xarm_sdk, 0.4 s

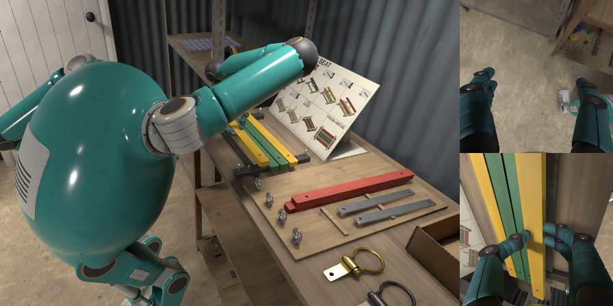R 427 -42 892, 33 -11 -94, -89 30 -35, 17, tips 0 -17 144, 12 17 145, -12 17 145. L 163 372 583, 51 0 -86, 0 -100 0, 126, tips 0 75 145, 12 -74 147, -12 -74 147. Base. Camera -251 -755 1441, 56 62 -55, 75 -66 3
right.set_servo_cartesian([427.3, -41.7, 892.1, -159.8, 0.3, -108.6])
right.set_gripper_position(117)
right.move_thumb(0.0, -17.5, 143.6)
right.move_index(11.5, 17.0, 144.8)
right.move_middle(-11.5, 17.0, 144.8)
left.set_servo_cartesian([162.7, 372.1, 582.9, 179.9, -30.6, -0.2])
left.set_gripper_position(850)
left.move_thumb(0.0, 75.1, 145.4)
left.move_index(11.5, -74.1, 146.5)
left.move_middle(-11.5, -74.1, 146.5)
base.move(0.0, 0.0, 0.0)

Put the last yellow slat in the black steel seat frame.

right.set_servo_cartesian([427.3, -41.8, 890.1, -159.3, 0.4, -108.3])
right.set_gripper_position(19)
right.move_thumb(0.0, 13.5, 124.7)
right.move_index(11.5, -4.5, 136.2)
right.move_middle(-11.5, -4.6, 136.3)
